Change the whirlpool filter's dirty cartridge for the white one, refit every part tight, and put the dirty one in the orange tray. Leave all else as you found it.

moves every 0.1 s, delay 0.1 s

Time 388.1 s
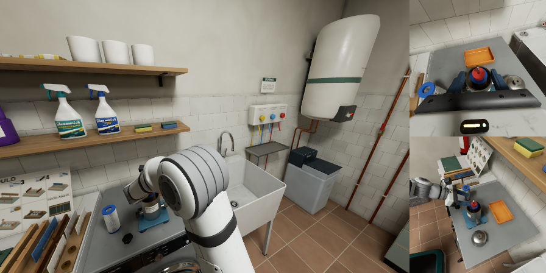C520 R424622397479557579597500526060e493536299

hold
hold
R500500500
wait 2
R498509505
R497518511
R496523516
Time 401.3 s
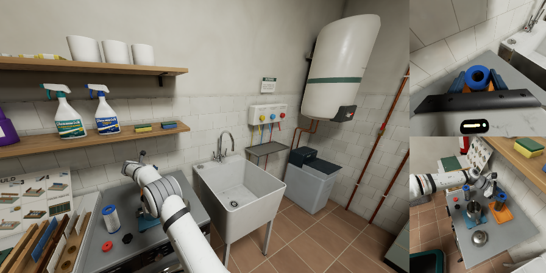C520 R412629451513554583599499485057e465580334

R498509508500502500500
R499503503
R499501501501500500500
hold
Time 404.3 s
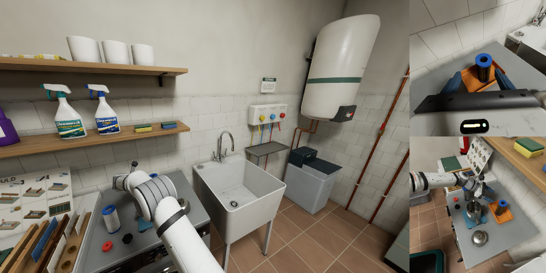C519 R402637433503554584600500497078e464570325

R479499447499485500500
R479499447499484500500
R479500447499484500500
R479499447499485500500
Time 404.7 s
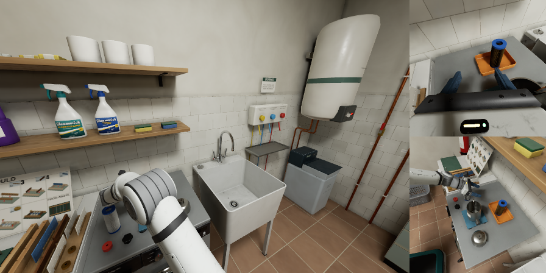C520 R392636407480554582597500523078e468555310

R480499449499485499500
R481500452499486499500
R485500461499488500500
R489499471499491500500
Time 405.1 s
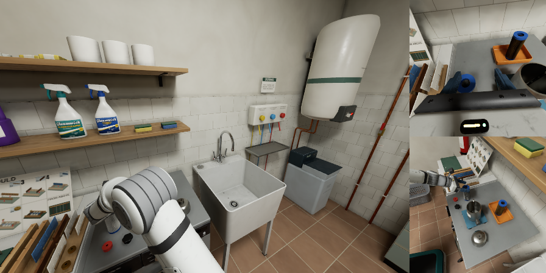C520 R384636387466555576591499542078e469550303

R493500483499495500500
R496500491500497500500
R498500496
hold
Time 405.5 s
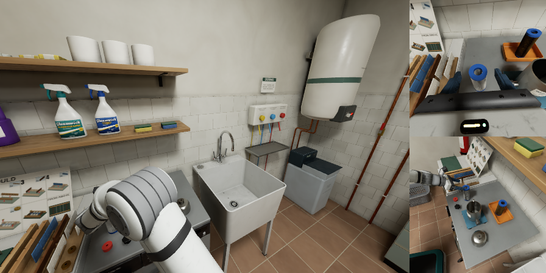C520 R380636378459556572587499550078e470548299

hold
hold
R496510507
R492521514
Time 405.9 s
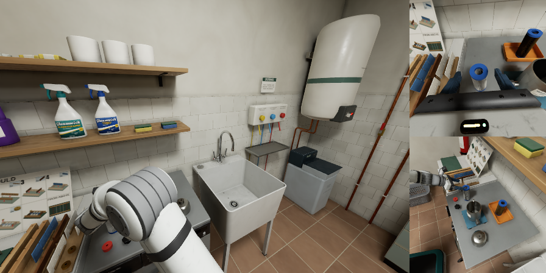C519 R380636378458555572586500550078e470548299

R490526518499500500500
R491522516
R494515511
R496509507
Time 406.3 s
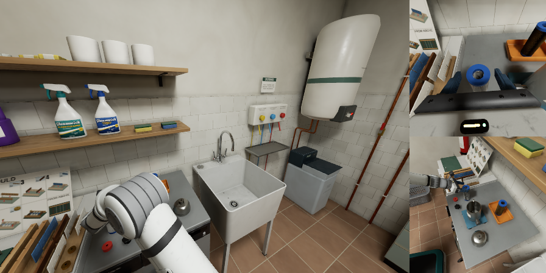C520 R376646385458556571586500550078e464555305

R498504504
R499501501
hold
R500500500
hold
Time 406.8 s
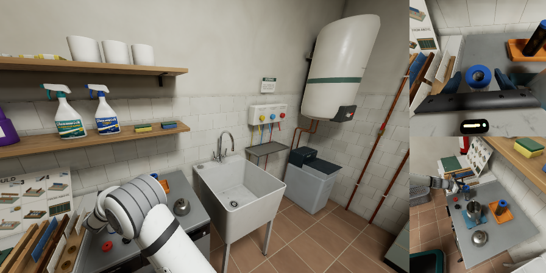C520 R375648387458556572586500550078e462558307

hold
R500500500500500500496
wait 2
R500500499500500500496
hold
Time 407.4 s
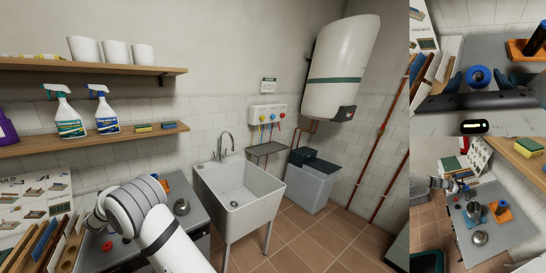C520 R375648387458556572586500550071e462558307

R500500500500500500496
hold
R500500500500500500496
hold
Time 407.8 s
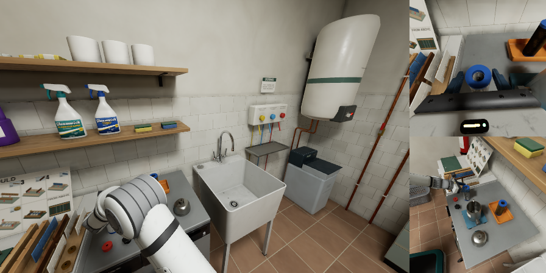C520 R375649387458556572586500550063e462558307

R500499500500500500496
hold
R500500500500500500496
hold
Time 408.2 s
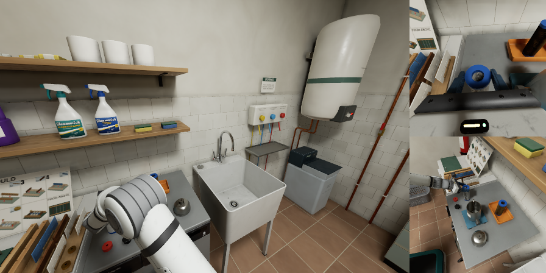C520 R375648387458556572586500550057e462558307

R500500500500500500496
R500498500
R501487500500500500496
R502472500
R505459501
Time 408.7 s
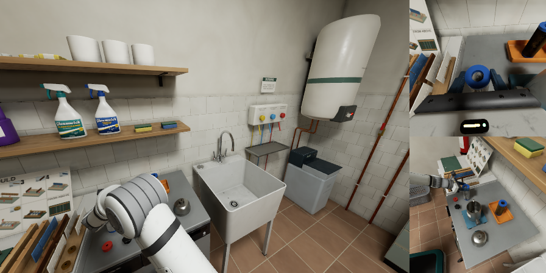C520 R376643387458556572586500550057e465555305

R507452503500501500500
R512449506500502500500
R517449507500503500500
R523451509500504500500
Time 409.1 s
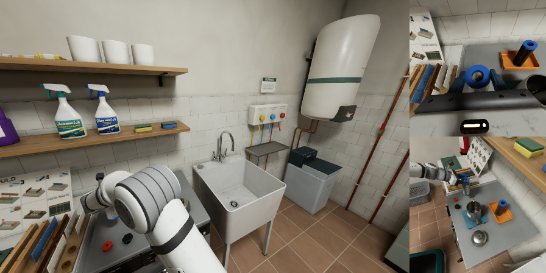C520 R380624388460556572587500549057e471548302

R527454512501505500500
R532458515501505500500
R536461516500506500500
R540465517500507500500
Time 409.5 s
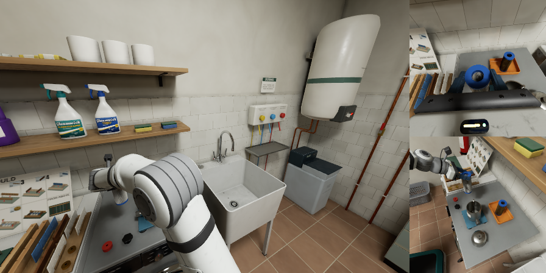C520 R392605394465556575591500542057e482541299

R542468518500507500500
R543470518500507500500
R542471518500507500500
R538480516500506500500
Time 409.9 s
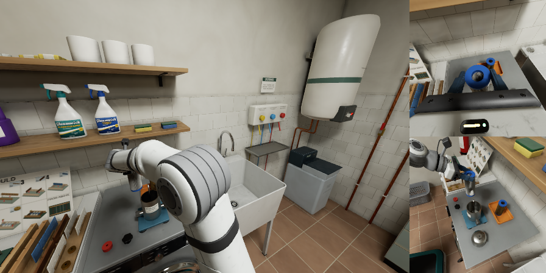C520 R413589402474556579595500532057e495534296

R531490513500505500500
R518500508500504500500
R507507503
R501507500
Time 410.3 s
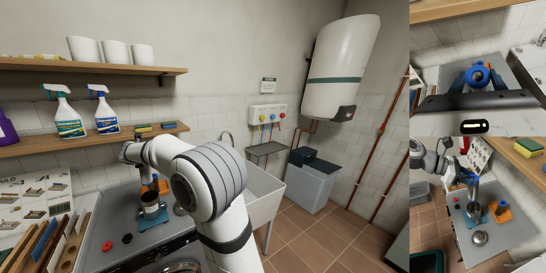C520 R422589406478556580596501526057e499533295

R500503500
R500501500
hold
hold
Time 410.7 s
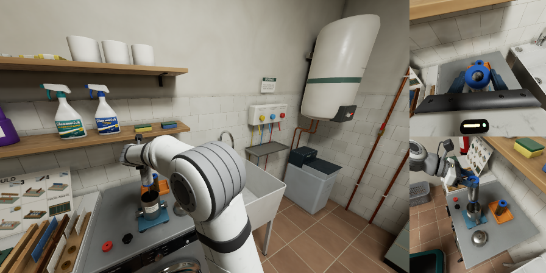C520 R422590406478556580596500526057e498533296

hold
R500512499
R500526499501500500500
R499539500
R500547500
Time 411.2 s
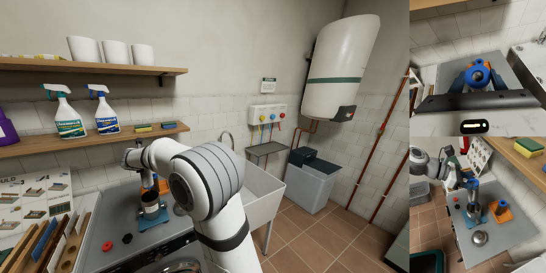C520 R422595406478556580596500526057e497534297

R500551500
R500552500
R500551499
R500548499
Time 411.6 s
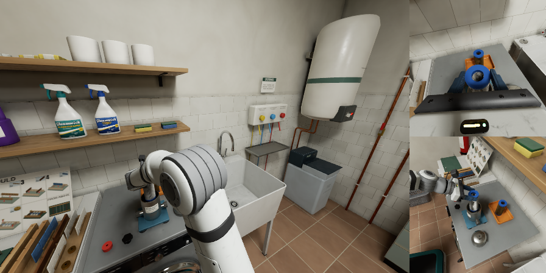C520 R422617406478555580596500526057e492537302

R500539499
R500530500
R501522500
R501518500
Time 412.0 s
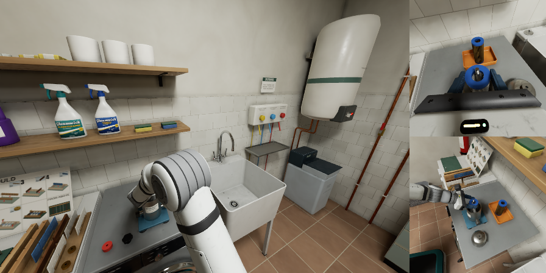C520 R422636406478555580596500526057e485544309

R500512500
R500508500
hold
R501502499
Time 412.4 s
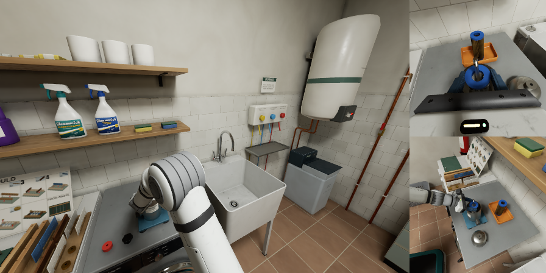C520 R422640406478555580597500526057e483545310

hold
hold
R500500500500500500500
hold
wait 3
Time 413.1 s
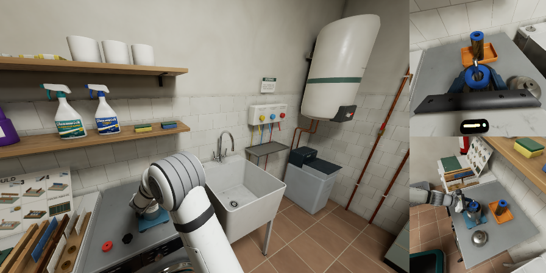C520 R422640406478555581596501526057e483545310

hold
hold
hold
R500500500500500500515
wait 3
R501497498
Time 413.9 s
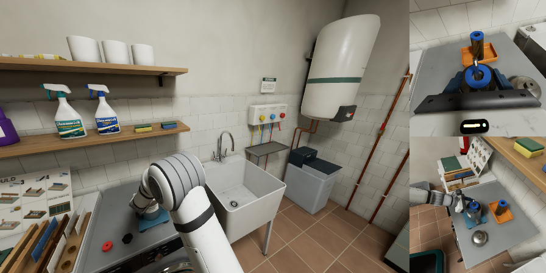C520 R422641406478555581596501526072e483545310

R502489491499500499500
R502483482499499499496
R496486469500497500500
R487495460500495500500
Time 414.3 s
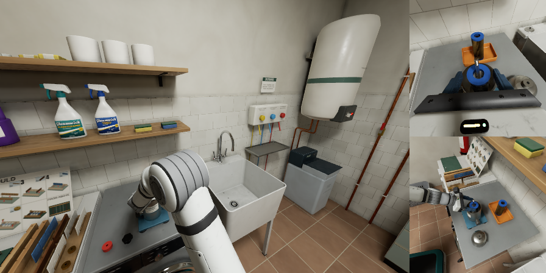C520 R422636402478556580596500527072e486542307

R477511459500493499500
R471524461499492500496
R469530463499491500500
R469529463500491500496
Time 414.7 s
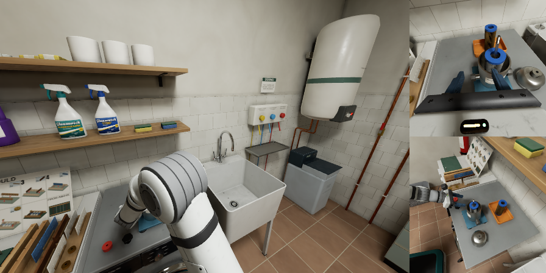C520 R413640385470556577593500536064e483541300

R469529462500491500500
R469529462499491500500
R470529463499491500500
R472526465499492500500
